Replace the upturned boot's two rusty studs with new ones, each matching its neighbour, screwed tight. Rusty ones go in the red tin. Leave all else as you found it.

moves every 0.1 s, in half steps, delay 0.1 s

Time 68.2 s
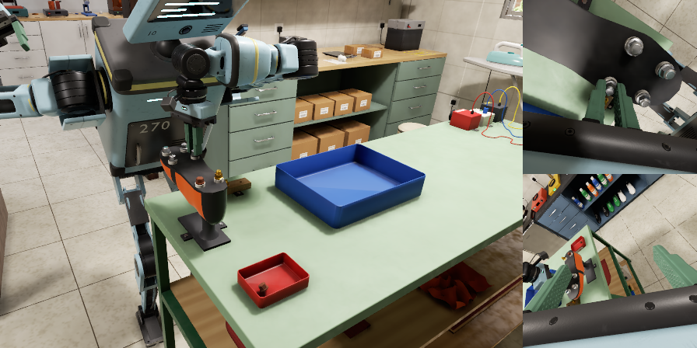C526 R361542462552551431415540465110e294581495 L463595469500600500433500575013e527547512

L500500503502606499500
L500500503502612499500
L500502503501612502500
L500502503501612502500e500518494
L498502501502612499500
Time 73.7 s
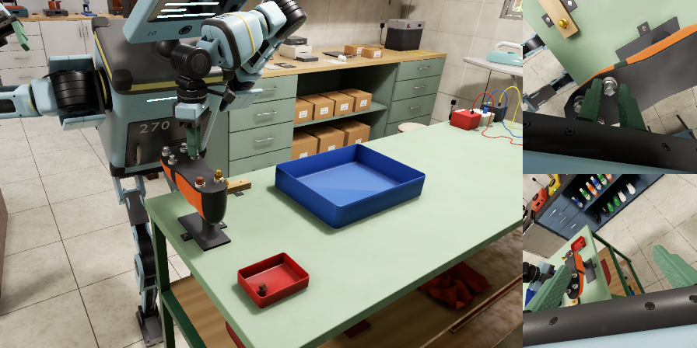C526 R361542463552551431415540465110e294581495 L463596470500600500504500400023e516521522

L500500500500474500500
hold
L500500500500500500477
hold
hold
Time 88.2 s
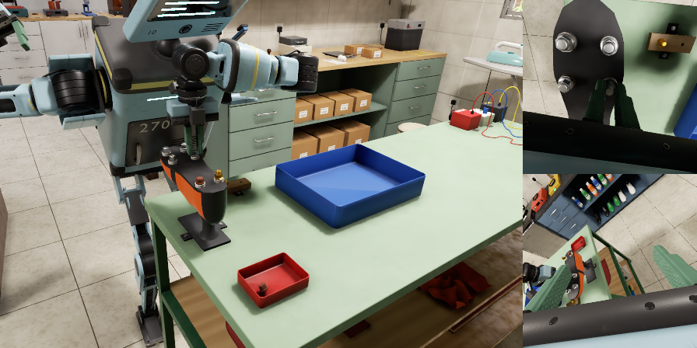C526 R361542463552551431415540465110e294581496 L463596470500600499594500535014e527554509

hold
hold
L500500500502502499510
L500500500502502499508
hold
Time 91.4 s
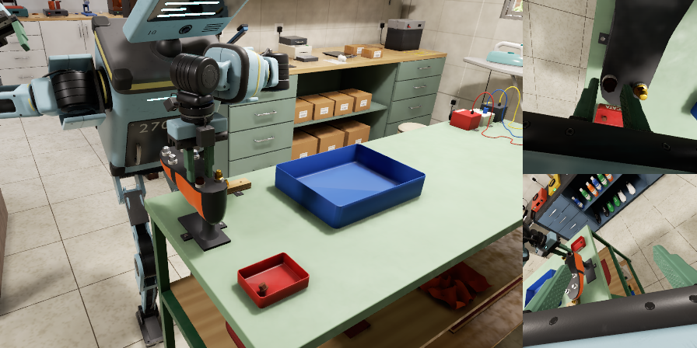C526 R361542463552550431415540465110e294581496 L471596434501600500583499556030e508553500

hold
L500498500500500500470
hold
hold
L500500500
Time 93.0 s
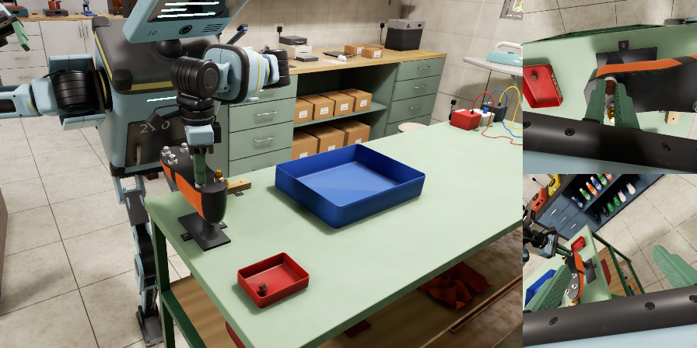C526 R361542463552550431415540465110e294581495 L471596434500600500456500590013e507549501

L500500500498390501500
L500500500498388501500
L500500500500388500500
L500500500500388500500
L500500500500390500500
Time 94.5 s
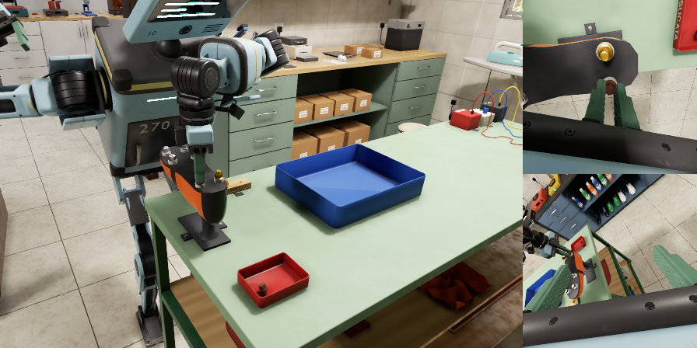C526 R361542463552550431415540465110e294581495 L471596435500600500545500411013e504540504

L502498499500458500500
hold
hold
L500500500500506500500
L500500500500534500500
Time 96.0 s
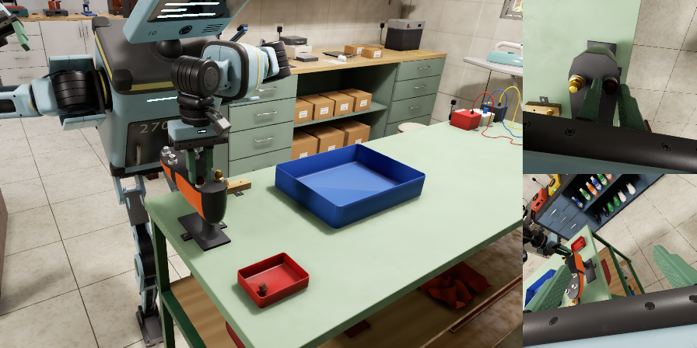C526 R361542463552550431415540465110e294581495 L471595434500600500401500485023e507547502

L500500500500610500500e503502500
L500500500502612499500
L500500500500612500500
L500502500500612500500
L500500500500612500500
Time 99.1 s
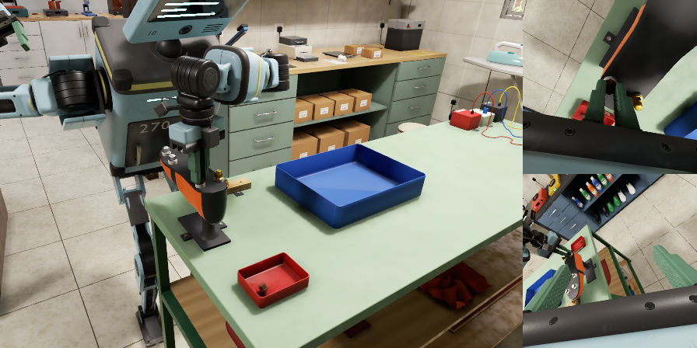C526 R361542463552550431415540465110e294581495 L471595434500600500542500591013e508552501

L500500500500390500500
L500500500500388500500e497486503
L500500500498388501500
L500500500498388501500
L500500500500388500500
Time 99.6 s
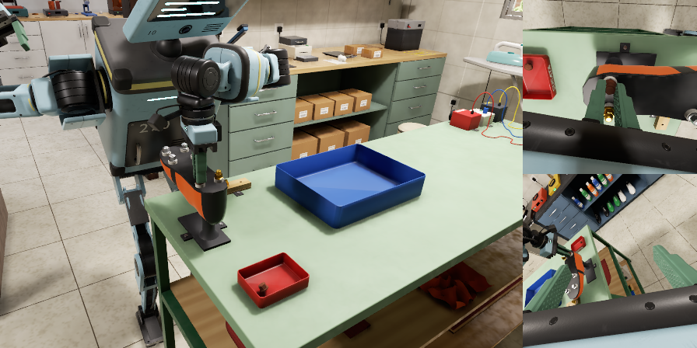C526 R361542463552551431415540465110e294581496 L471595434500600500443500582013e507549501

L500500500500386500500
L500500500500388500500
L500500500500388500500
L502500499500388500500
L502500499497388500500
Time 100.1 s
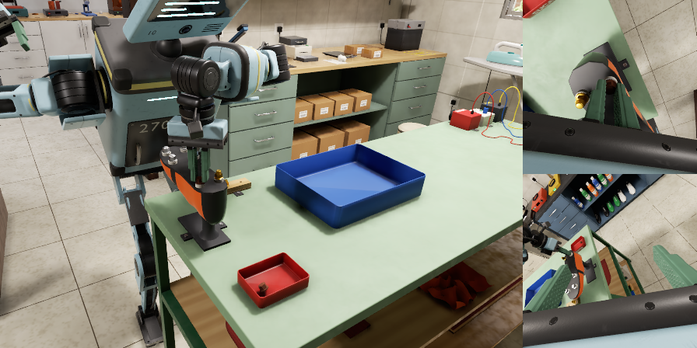C526 R361542463552550431415540465110e294581496 L471595434500600501400500491013e507547502

L502500499499388498500e495482507
L502500499500388500500
L502500499500388500500
L502498499497388500500
L502498499497388500500
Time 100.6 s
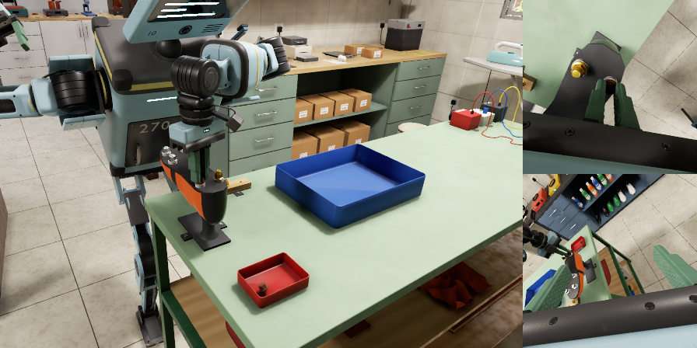C526 R361542463552550431415540465110e294581495 L471595435500600500467500406013e506544503

L502498499500388500500
L502498499500390500500
L502498499498398501500
L502498499498418501510
L502498499500450500500
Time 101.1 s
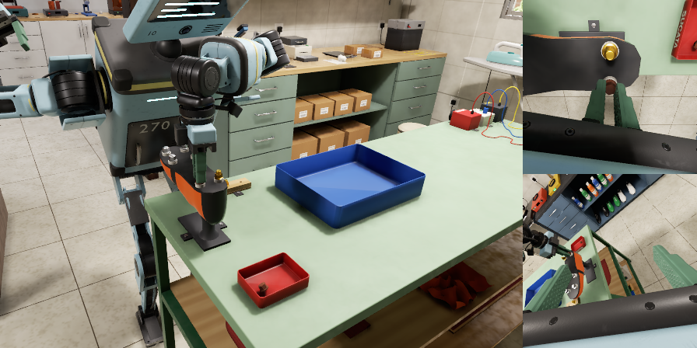C526 R361542463552551431415540465110e294581495 L471595434500600500552500415023e504541504

L500500500
hold
L500500500500506500500
L500500500500536500500
L500500500500570500500
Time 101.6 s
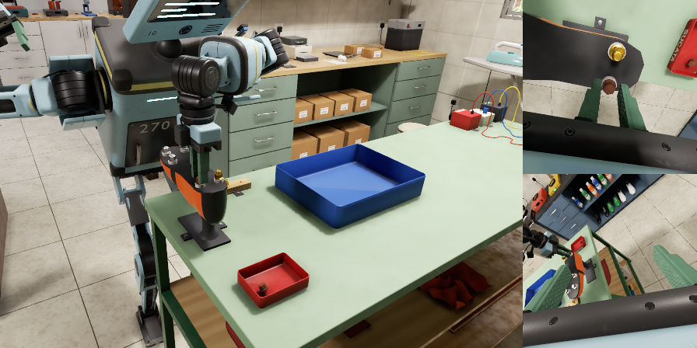C526 R361542463552550431415540465110e294581495 L471595434500600500539500408023e504541504

L500500500500594500500
L500500500499606498500
L500502500500610497500
L498500501502612499500e500506497
L498500501502610499500
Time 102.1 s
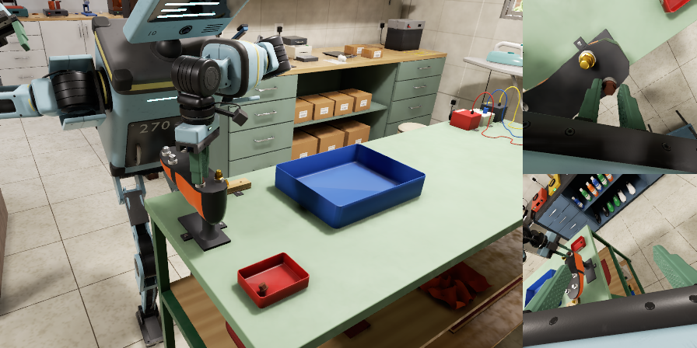C526 R361542463552551431415540465110e294581495 L471595434500600500453500412023e506544503

L500500500500612500500
L500502500500612500500
L500500500500612500500
L500500500502612499500
L500500500502610499500
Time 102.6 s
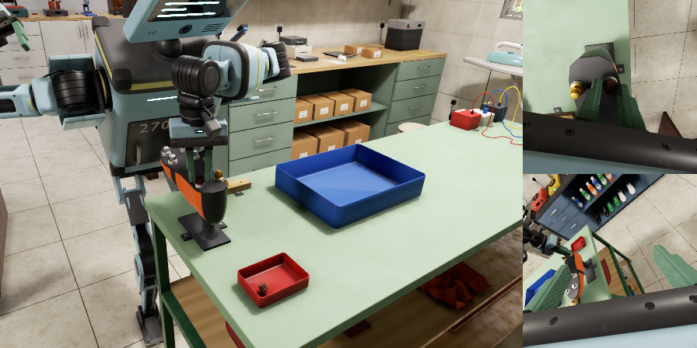C526 R361542463552550431415540465110e294581496 L471595434500600500400500496023e507547502

L500500500500612500500
L500500500500610500500
L500500500500612500500
L499500498500614500500
L500502500500612500500
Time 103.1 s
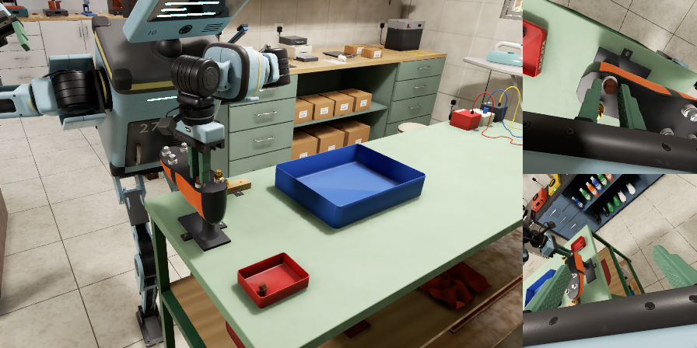C526 R361542463552550431415540465110e294581496 L471595434500600500447500585023e507550501

L500500500502612499500
L500500500500612497500
L498500501500612500500
L500500500500612500500
L502500499500612500500
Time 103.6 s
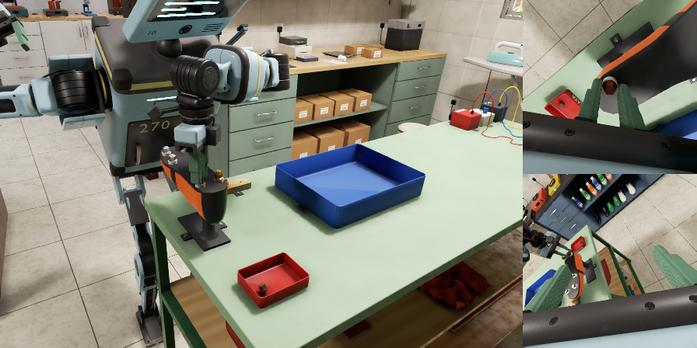C526 R361542463552550431415540465110e294581496 L471595434500600500547500588023e508552501

L500500500502612499500e498498501
L500500500502610499500
L498500501500602500500
L498500501500584500500
L500500500500550500500
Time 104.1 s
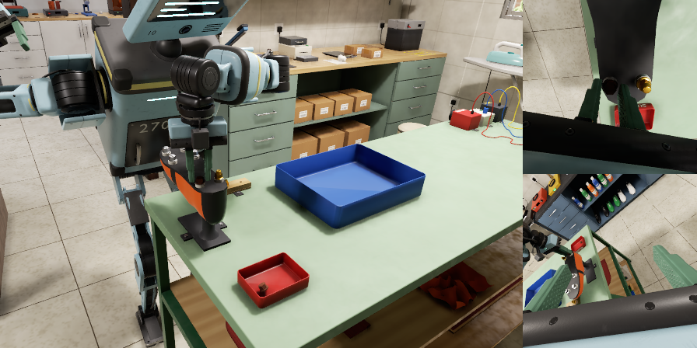C526 R361542463552550431415540465110e294581496 L471595434500600500600500509023e508553501

hold
hold
L500500500500500500477
hold
hold
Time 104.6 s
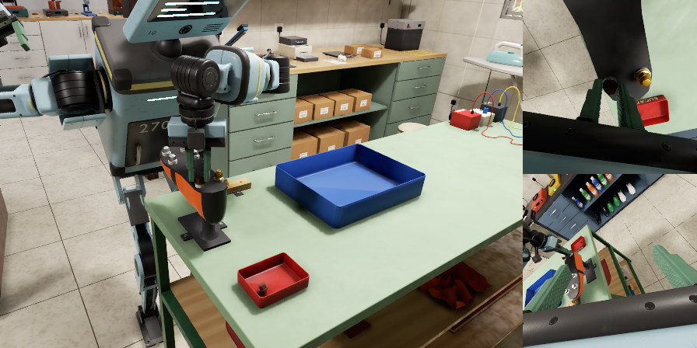C526 R361542463552551431415540465110e294581496 L471595434500600500600500505013e508553500

L500500500
hold
hold
L500500500500466500500
L500500500500428500500
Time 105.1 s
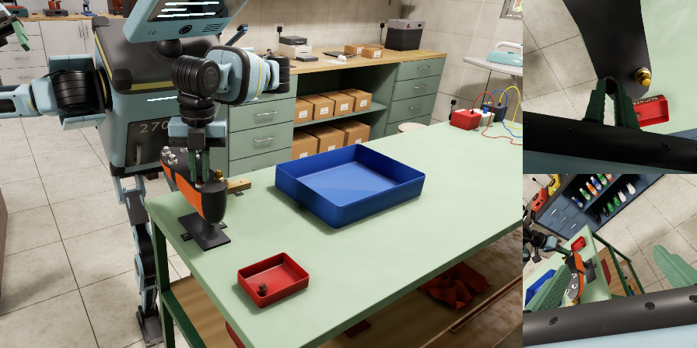C526 R361542463552551431415540465110e294581496 L471595434500600500599500515013e508553500

L500500500500406500500
L500500500500394500500
L500500500500388500500
L500500500498388501500
L500500500498388501500
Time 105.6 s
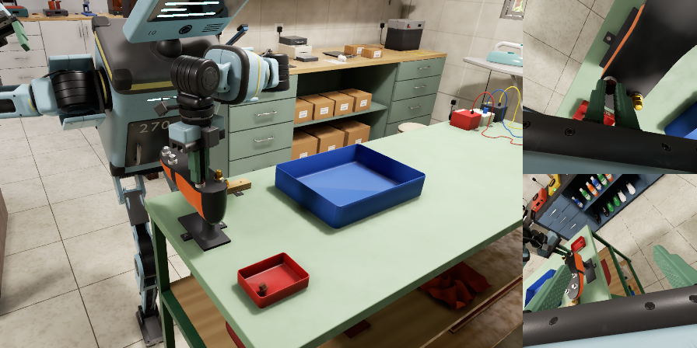C526 R361542463552550431415540465110e294581496 L471595434500600500534500594013e508552501

L500500500500388500500
L500500500500388500500
L500500500498388501500e500486503
L500500500498388501500
L500500500500386500500
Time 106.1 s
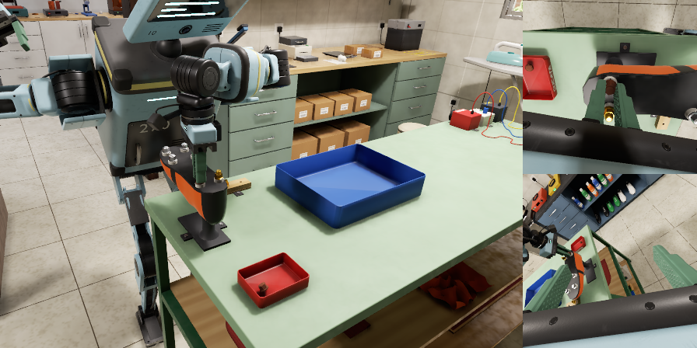C526 R361542463552550431415540465110e294581495 L471595434500600500435500576013e507549501

L500500500500388500500
L500498500498390501500
L500498500498388501500
L500498500500386500500
L500498500500388500500
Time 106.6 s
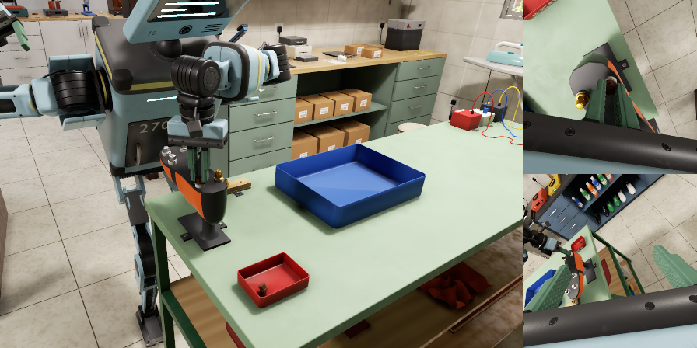C526 R361542463552551431415540465110e294581495 L471595434500600500400500492013e507547502

L500498500500390500500
L500498500498388501500e497482505
L500498500498388501500
L502498499500388500500
L502498499500388500500
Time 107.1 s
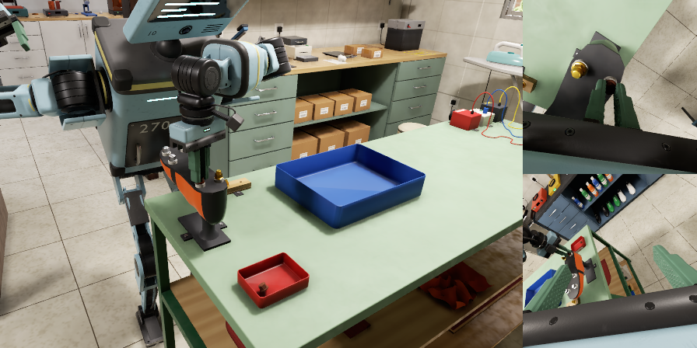C526 R361542463552550431415540465110e294581495 L471595434500600501466500406013e505544503

L502498499498388501500
L502498499498388501500
L502498499500400500500
L502498499499418498510
L502498499499450498500
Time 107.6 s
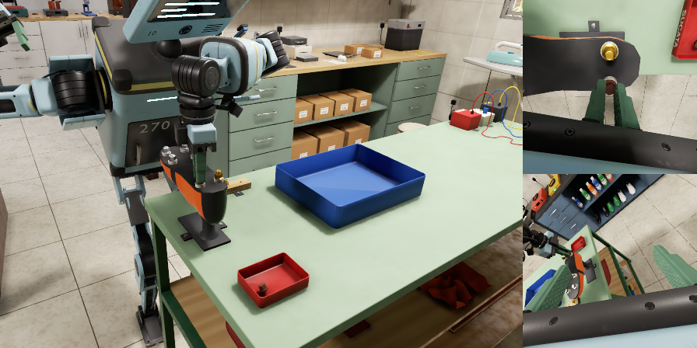C526 R361542463552550431415540465110e294581495 L471595434500600500552500414023e504541504

hold
hold
L500500500500506500500
L500500500500536500500
L500502500500568500500
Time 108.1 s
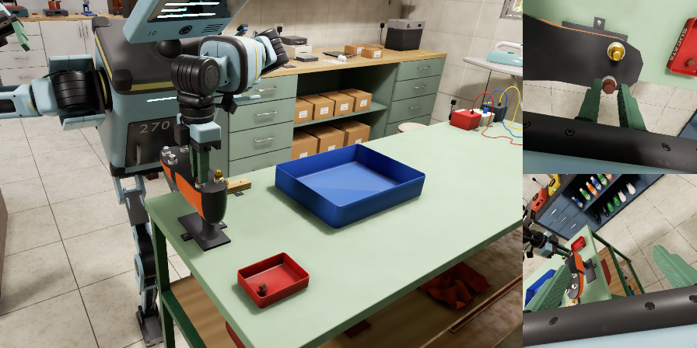C526 R361542463552550431415540465110e294581495 L471595434500600500545500411023e504541504

L500502500500592500500
L500500500502606499500
L498500501502612499500
L498500501500614500500
L500500500500610500500e504506499
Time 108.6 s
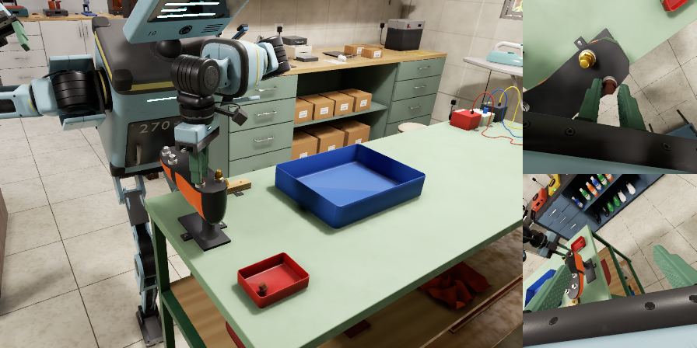C526 R361542463552550431415540465110e294581495 L471595434500600500452500413023e506545503

L500500500502610499500
L500500500502612499500
L500502500500612500500
L500500500500612500500
L500500500500612500500
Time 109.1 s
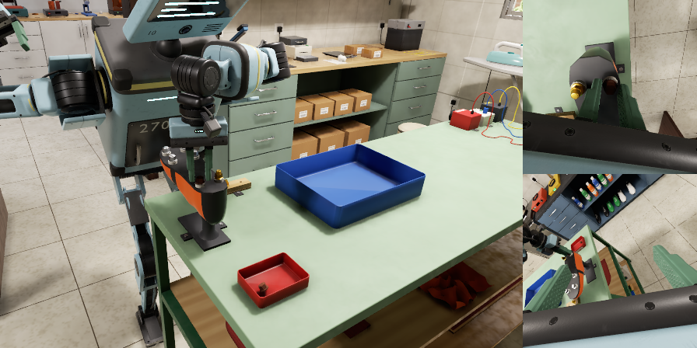C526 R361542463552551431415540465110e294581496 L471595434500600500400500508023e507547502

L500500500500612500500
L500500500500612500500
L500500500499612498500
L500500500500612500500
L500500500502612499500
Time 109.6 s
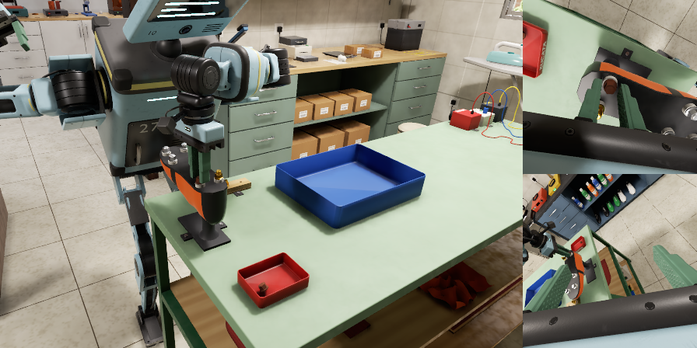C526 R361542463552550431415540465110e294581496 L471595434500600500447500585023e508550501

L500500500502612499500
L500500500500612500500
L500500500500612500500
L500500500500612500500
L498500501500612500500e501498502
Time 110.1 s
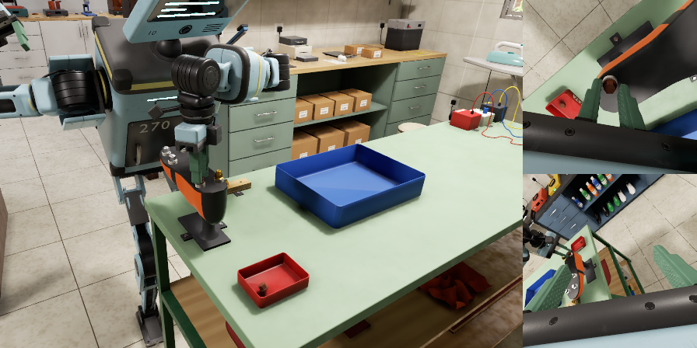C526 R361542463552550431415540465110e294581496 L471595434500600500547500588023e508553501

L498500501502612499500
L500500500500610497500
L499500498500600500500
L500500500500584500500
L500500500500550500500
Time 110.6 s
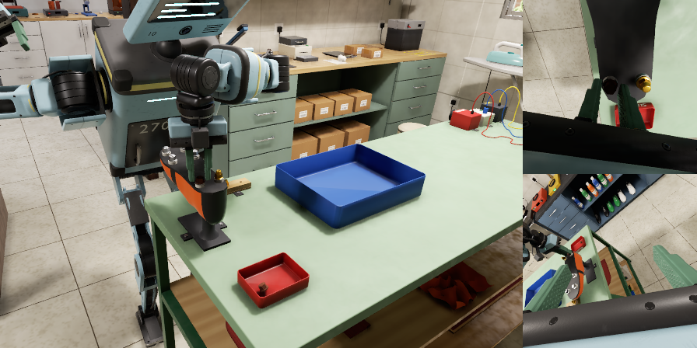C526 R361542463552550431415540465110e294581495 L471595434500600500599500513023e508553500

L500500500500518500500
hold
L500500500500500500477
hold
hold
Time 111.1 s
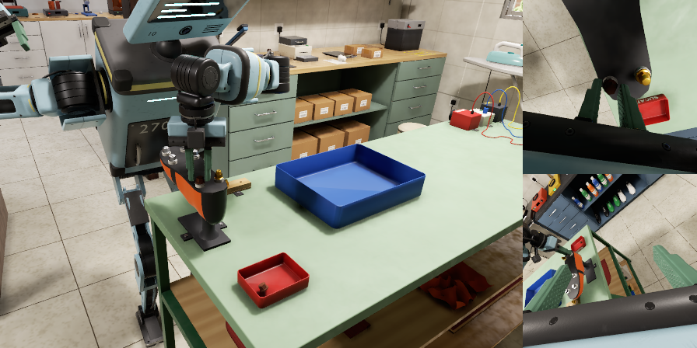C526 R361542463552550431415540465110e294581495 L471595434500600500600500504013e508553500

hold
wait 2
L500500500500464500500
L500500500500428500500
L500500500500406500500
L500500500500396500500
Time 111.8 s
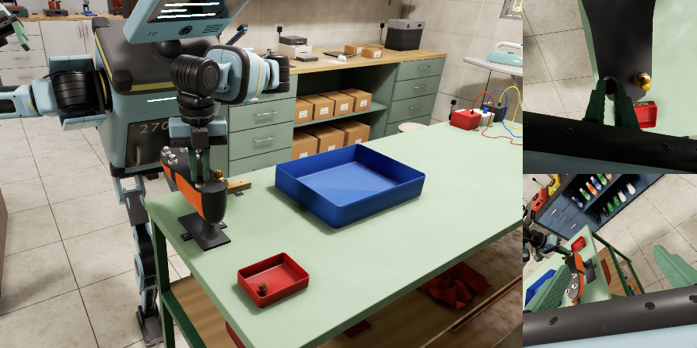C526 R361542463552550431415540465110e294581495 L471595434500600500592500538013e508553501

L500500500500390500500
L500500500498388501500
L500500500498388501500
L500500500498388501500
L500500500500388500500
